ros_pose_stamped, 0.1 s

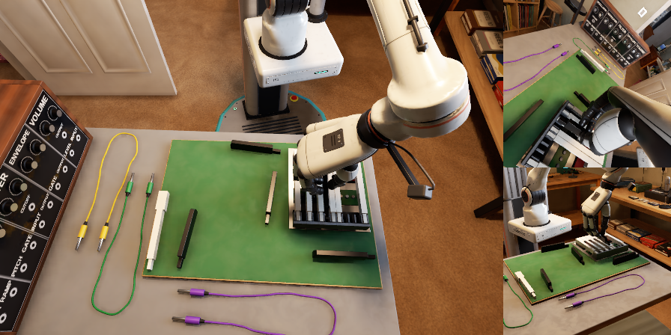R 657 -63 969, -4 22 -98, -25 -95 -20, 6, tips 21 53 176, 33 81 178, 9 81 177, -14 61 79, -31 60 72. Camera 894 -259 1545, -47 7 -88, 20 98 -3
pose: {position: {x: 0.6571, y: -0.0626, z: 0.9692}, orientation: {x: -0.986, y: 0.124, z: 0.034, w: 0.106}}
gripper: {position: 0.0063}
thumb: {thumb_x: 0.0212, thumb_y: 0.0532, thumb_z: 0.1762}
index: {index_x: 0.0334, index_y: 0.0808, index_z: 0.1776}
middle: {middle_x: 0.0092, middle_y: 0.0806, middle_z: 0.1773}
ring: {ring_x: -0.0141, ring_y: 0.0612, ring_z: 0.0794}
little: {little_x: -0.0313, little_y: 0.0598, little_z: 0.0724}

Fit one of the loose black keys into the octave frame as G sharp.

pose: {position: {x: 0.6554, y: -0.0489, z: 0.9615}, orientation: {x: -0.985, y: 0.124, z: 0.040, w: 0.114}}
gripper: {position: 0.0000}
thumb: {thumb_x: 0.0223, thumb_y: 0.0665, thumb_z: 0.1721}
index: {index_x: 0.0322, index_y: 0.0748, index_z: 0.1755}
middle: {middle_x: 0.0087, middle_y: 0.0740, middle_z: 0.1743}
ring: {ring_x: -0.0142, ring_y: 0.0615, ring_z: 0.0790}
little: {little_x: -0.0305, little_y: 0.0593, little_z: 0.0727}
